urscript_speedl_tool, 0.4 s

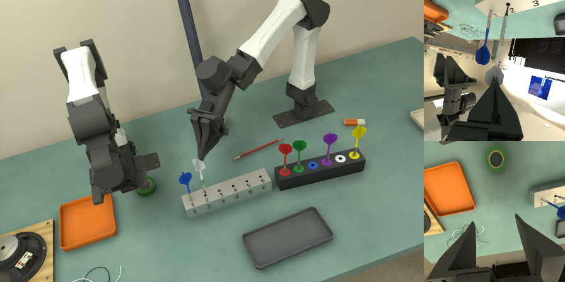R -306 703 587, 1 100 0, 96 -1 28, 75. L -115 688 630, -42 34 -84, 90 0 -45, 0. Camera 869, -9 70 70, 99 13 0

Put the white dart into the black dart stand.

speedl(in_tool([0.000, 0.000, 0.000, 0.00, 0.00, 0.00]), a=5) # right
rq_move(0) # right
speedl(in_tool([-0.052, 0.000, -0.020, 0.00, -0.01, 0.00]), a=5) # left
rq_move(255) # left
